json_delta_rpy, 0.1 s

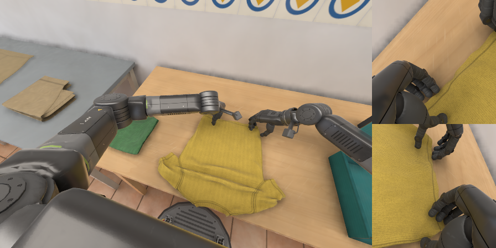R 531 -157 16, 1 0 -100, 47 88 1, 35, tips 15 22 124, 21 71 125, 4 71 125, -12 73 122, -28 75 109. L 540 31 15, 0 0 -100, -98 21 0, 35, tips 15 -22 124, 21 -71 126, 4 -72 125, -12 -72 121, -28 -74 109. Base. Head 18 51. Camera 86 23 565, 56 20 -80, 32 -95 -2

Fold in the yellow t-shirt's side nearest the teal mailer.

{"right": {"position": {"x": 0.4, "y": 1.0, "z": 0.1}, "grip": 0.27}, "left": {"position": {"x": -1.4, "y": 0.6, "z": 0.4}, "grip": 0.26, "index": {"index_x": 0.0, "index_y": 1.1, "index_z": 0.0}}}
